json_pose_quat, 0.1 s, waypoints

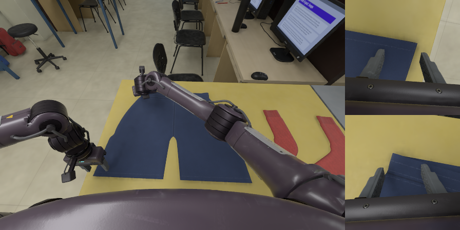R 667 153 184, 59 14 -80, 24 -97 0, 62. L 259 297 182, -17 -1 -99, -5 100 0, 60. Base. Head 0 55. Camera 127 3 739, 57 0 -82, 0 -100 0
{"right": {"position": [0.667, 0.153, 0.184], "rotation": [0.038, -0.941, -0.113, -0.316], "gripper": 0.062}, "left": {"position": [0.259, 0.297, 0.182], "rotation": [0.084, 0.025, -0.996, 0.003], "gripper": 0.060}, "base": [0.000, 0.000, 0.000], "head": [-0.001, 0.961]}

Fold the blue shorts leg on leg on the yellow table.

{"right": {"position": [0.667, 0.153, 0.180], "rotation": [0.038, -0.943, -0.110, -0.313]}, "left": {"position": [0.255, 0.296, 0.180], "rotation": [0.088, -0.018, -0.996, -0.001]}, "head": [-0.002, 0.958]}
